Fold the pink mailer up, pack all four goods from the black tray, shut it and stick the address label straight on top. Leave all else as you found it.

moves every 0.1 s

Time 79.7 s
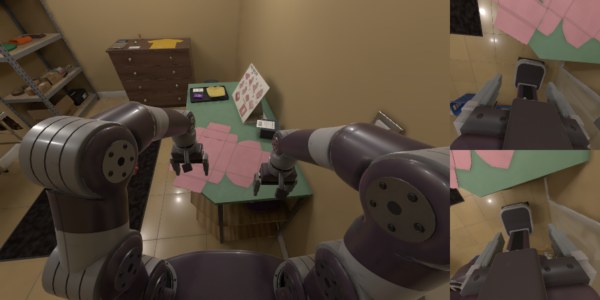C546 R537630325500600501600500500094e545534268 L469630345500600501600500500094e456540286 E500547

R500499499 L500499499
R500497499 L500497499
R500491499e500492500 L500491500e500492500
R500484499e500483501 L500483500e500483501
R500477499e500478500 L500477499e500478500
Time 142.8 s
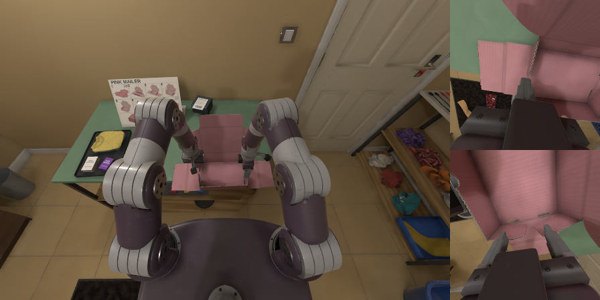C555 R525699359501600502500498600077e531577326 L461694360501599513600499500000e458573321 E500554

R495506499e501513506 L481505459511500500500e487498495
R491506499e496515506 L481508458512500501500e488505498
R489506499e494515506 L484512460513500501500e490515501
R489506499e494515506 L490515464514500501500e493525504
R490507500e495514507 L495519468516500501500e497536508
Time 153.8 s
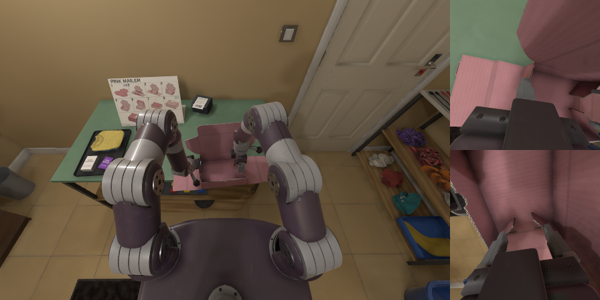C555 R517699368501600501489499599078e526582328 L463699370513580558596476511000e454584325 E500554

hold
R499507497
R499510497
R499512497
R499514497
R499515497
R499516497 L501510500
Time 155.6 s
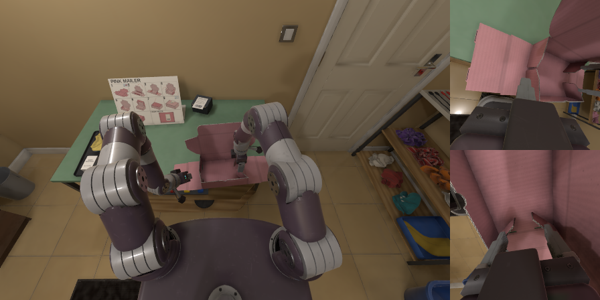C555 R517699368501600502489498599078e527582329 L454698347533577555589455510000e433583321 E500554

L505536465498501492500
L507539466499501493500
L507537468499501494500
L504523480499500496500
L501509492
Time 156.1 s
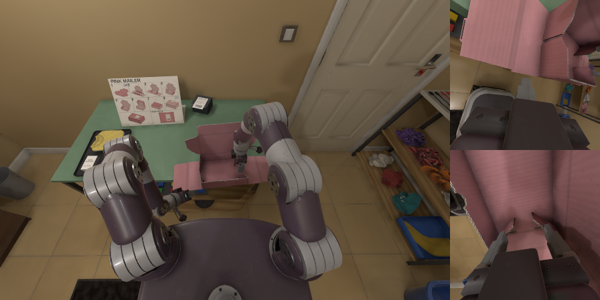C555 R517699368501600502489498599078e527582329 L457714333542574553583446510000e423606320 E500554

hold
hold
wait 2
L499502501
L498502501
hold
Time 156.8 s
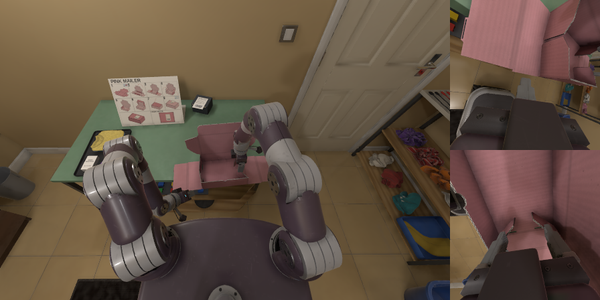C555 R517699368501600502489498599078e526582329 L457714333542574553584446510000e422607320 E500554

hold
hold
L497519502506497499500
L495536504510494499500
L495538508508495499500
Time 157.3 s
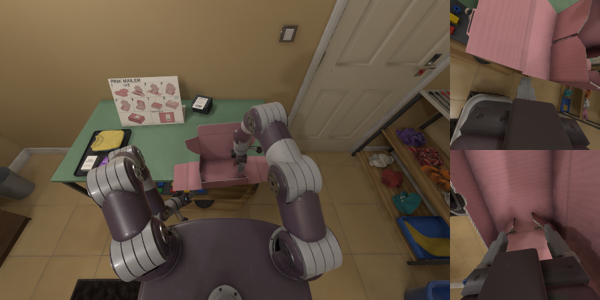C555 R517699368501600502489498599078e527582329 L456723334540569561582444509000e420617318 E500554

L496530512
L497518514
L498508513
L498500509
L498495505
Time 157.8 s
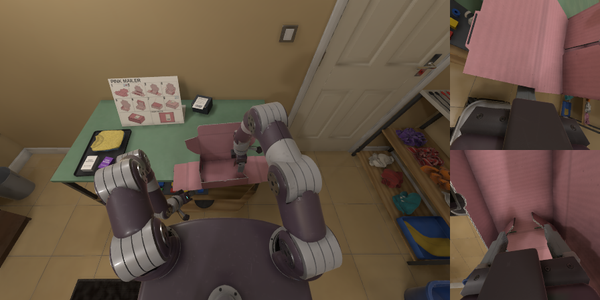C555 R517699368501600502489498599078e526582329 L454728341539568562582444509000e422624319 E500554

L496489502
L494483500
L493478500500501499500
L495473500499501498500
R500515495 L500469501497502497500
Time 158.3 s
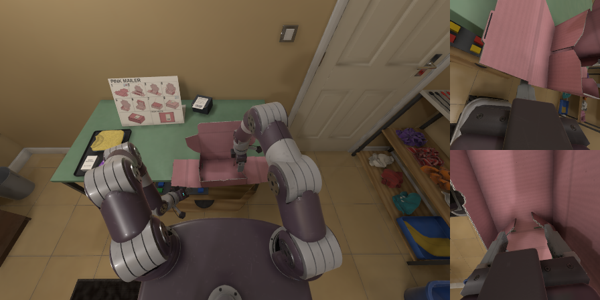C555 R517699368501600501490499599079e527582329 L452717340541568560581443509000e419614319 E500554

L505465502496504495500
L510464503495505494500
L514466503494505494500
L511478503496504496500
hold
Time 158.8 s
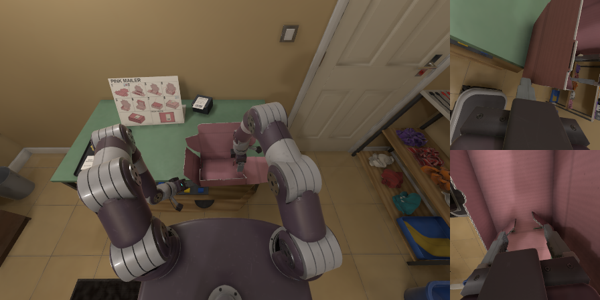C555 R517699368500600502490498599077e527582328 L457703341550570551578438509000e422595319 E500554

R503515493 L502499500
R503516493
L501499500501501500540
L498494504500504500540
L495489508499506499540
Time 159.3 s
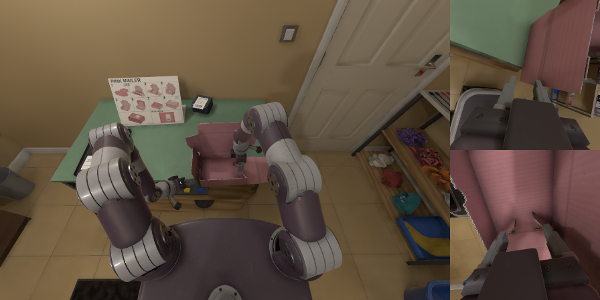C555 R517699368500600502489498599077e527582328 L457701342552570550578437507039e421593319 E500554

L495491511499505499521
L496497515
L497501529
L497502543
L499501550
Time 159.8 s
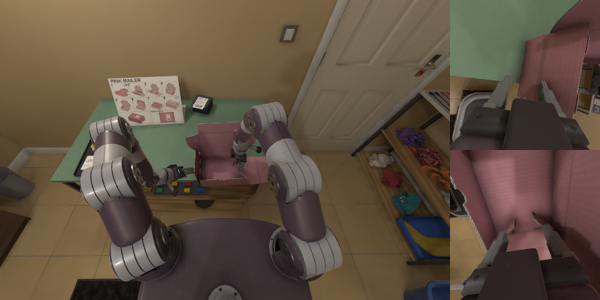C555 R517699368500600502489498599077e527582328 L454699357555570546577437504060e423590322 E500554

L500501547
L501501529
L502501510
hold
L501501499
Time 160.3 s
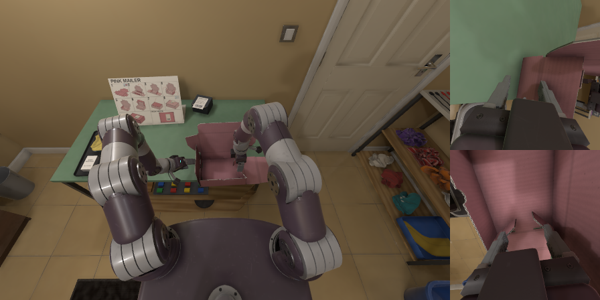C555 R517699368500600502489498599077e527582328 L454699368555569547577437504060e426591326 E500554

L502501499
L507500499
L513498499
L515496499
L514495498
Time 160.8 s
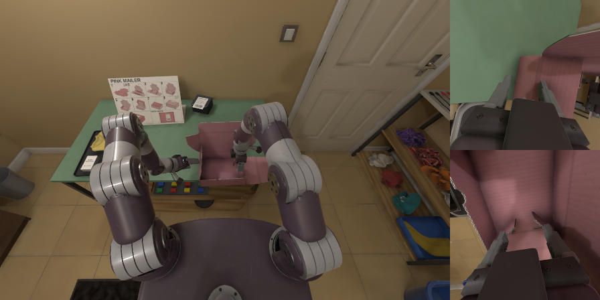C555 R517699368500600502489498599077e527582328 L458697368554570547578437505058e429589326 E500554

L515495498
L517497498500501500500
L520498498500501502500
L522500498500501504500
L521501499499501506500
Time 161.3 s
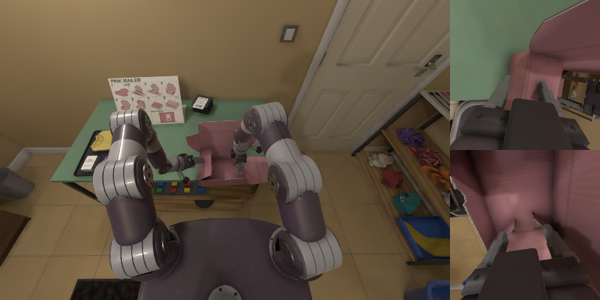C555 R517699368500600502489498599077e527582328 L465695368551572547580440504059e436586326 E500554

L521503498499501509500
L516505498499500512500
L510508497499500515500
L505512498499500518500
L504515498499500520500
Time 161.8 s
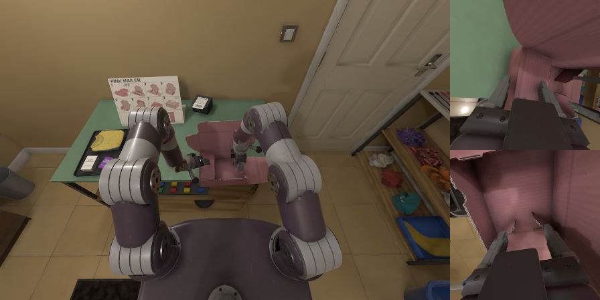C555 R517699369500600502489498599077e527582328 L470699368531583547592462505060e450583325 E500554

L503517497498500520500
L502519497498501520500
L501520497498501520500
L499519497498500519500
L497517496499500515500
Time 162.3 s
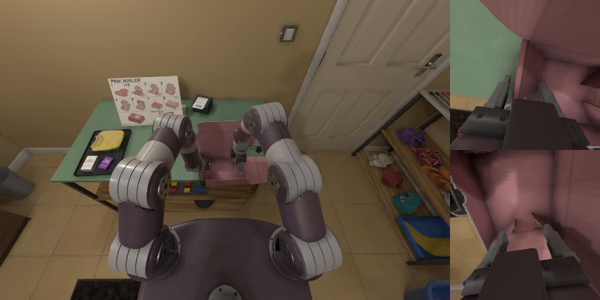C555 R516699368500600502489498599078e527582328 L470707367503589545600494505060e464587324 E500554

L494514496501500511500
L490510497501500509500
L489507497500500508500
L493504498
hold
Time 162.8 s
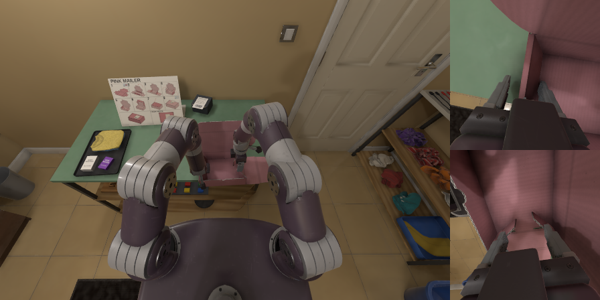C555 R516699368500600502489498599077e527582328 L467710366493589545600506505060e468591325 E500554

hold
hold
R501513495 L497502498500500503460
R500510496 L496503498499500505460
R500509496499500501500 L497503498499500504460
L498501500500500501473
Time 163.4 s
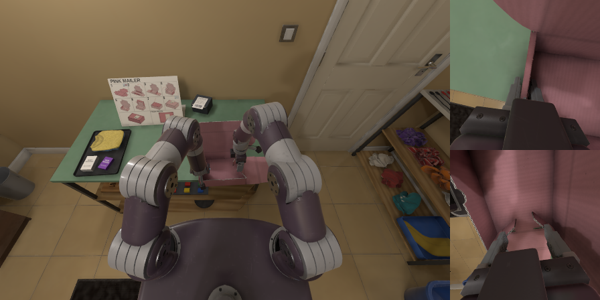C555 R516699368499600502489498599078e526582328 L465711366489589545599510505019e468591325 E500554

L500501500501500498500
L501501500501500497500
L500501500501500497500
L499501500501500497500
L499501500500500499500
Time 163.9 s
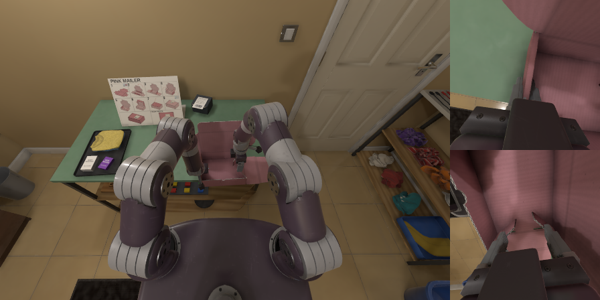C555 R516699368499600502489498599078e526582328 L466711366498589545600500505012e464591324 E500554

L498501499500500500500
L499501499
hold
L499502499500500500508
L499504499
L499507499
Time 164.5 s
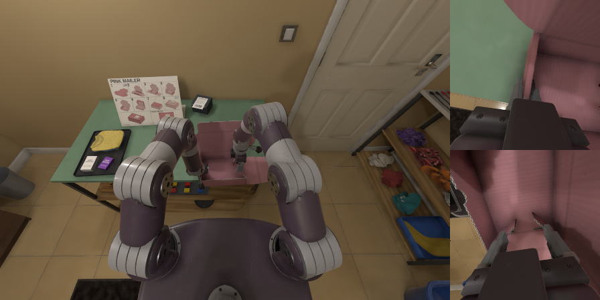C555 R516699368499600502489498599078e526582328 L466711366497589545600500506012e464591324 E500554

L499510499
L499512499500500500508
L499512498
L499512498
L499512498
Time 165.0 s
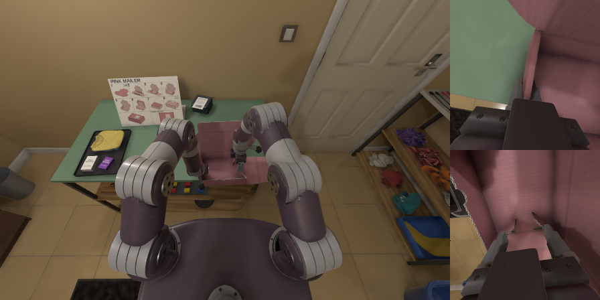C555 R516699369499600502489498599078e526583329 L466713367497589545600500506013e464593325 E500554

L499512499
L499513499
L499513499
hold
L499513499
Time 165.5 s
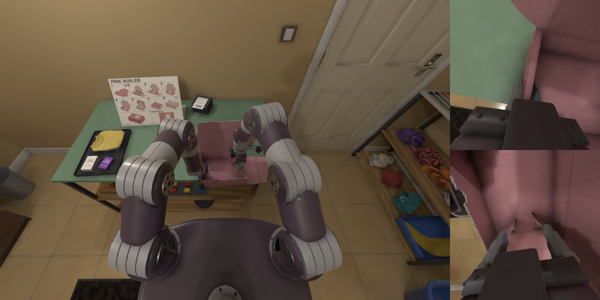C555 R516699369499600502489498599078e526583329 L466713367497590544600500506013e464593326 E500554

hold
hold
L499513500
hold
L499513500
hold
L499514500
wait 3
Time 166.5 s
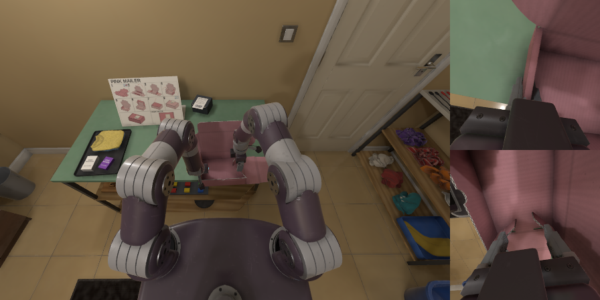C555 R516699369499600502489498599078e526583329 L465714367498590544600500506013e464594326 E500554

L499508498502501500514
L499502497503501501500
L498498497504501503500
L497495497505501505500
L498496498504500507500
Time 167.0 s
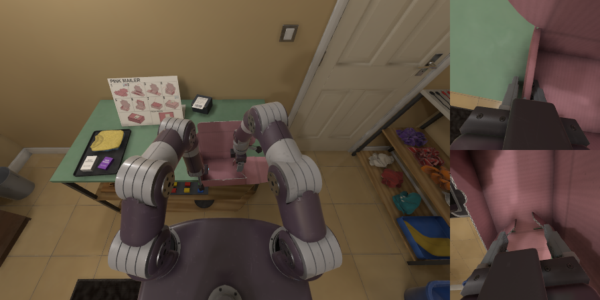C555 R516699368499600501489498599078e527582328 L465712365494589546600504505027e465592324 E500554

L499499499502500508500
L499500499500500506500
L499501499
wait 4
L499501498
hold
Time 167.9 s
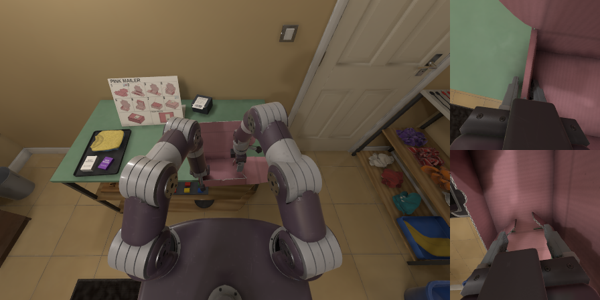C555 R516699368499600502489498599078e526582328 L465711365488588546599511505027e469592324 E500554

hold
L499501498500500500472
hold
hold
hold
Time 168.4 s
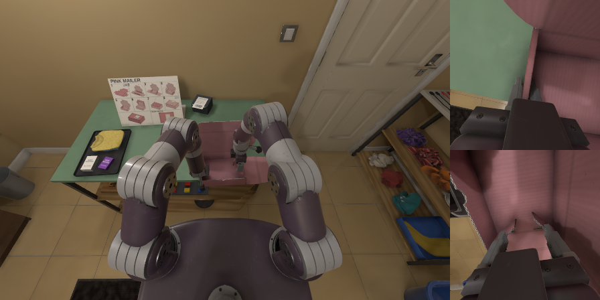C555 R516699368499600502489498599078e527582328 L465711365491588547600507505015e468592324 E500554

hold
hold
L498502499500500504500
L498502499500500501500
L498502499501500499500
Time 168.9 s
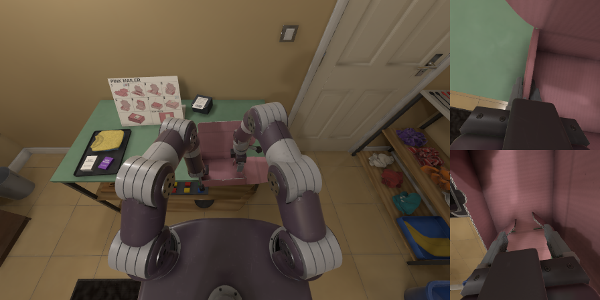C555 R516699368499600502489498599078e527582328 L466711365495588547600503505013e466592324 E500554

L498502499501500498500
L497502499500500498500
hold
hold
hold
R501509496 L497503498500500500508
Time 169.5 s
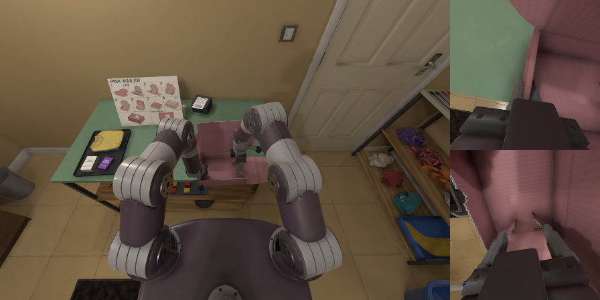C555 R516699368499600502489498599077e526582328 L465711365497588547600500505012e464592324 E500554

L497506498
L497509498
L497511498500500500508
L497513498500500500508
L497513498
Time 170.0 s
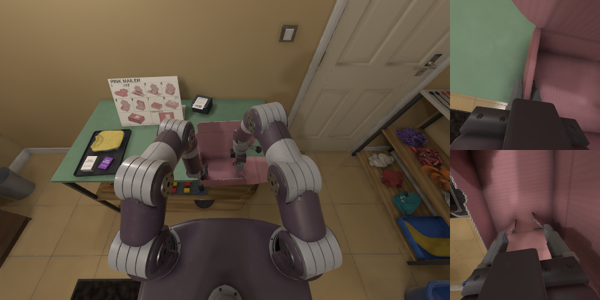C555 R516699369499600502489498599077e526583328 L465712366497588547600500506013e464593325 E500554

L497512498
L497513498
L497513499501501501500
L497513499
L497513499
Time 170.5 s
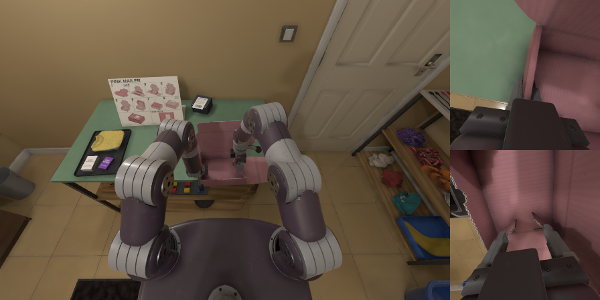C555 R516699369499600502489498599077e526583329 L465713366497589546600500506013e464594326 E500554

L497514499
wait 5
L497514499
hold
hold
hold
hold
L498508498503500500514
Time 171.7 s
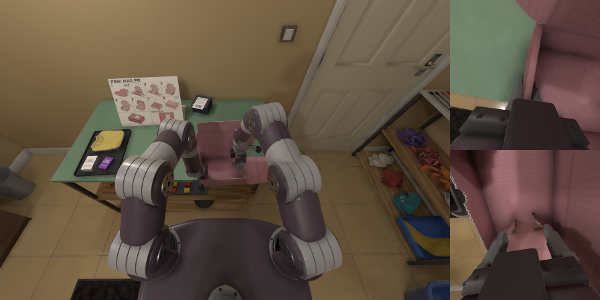C555 R516699369499600502489498599077e526583329 L465713366497589545600500505013e464594326 E500554

L498503497503500501500
L497499499503500503500
L497496500503500505500
L497496501503500507500
L498498500503500509500
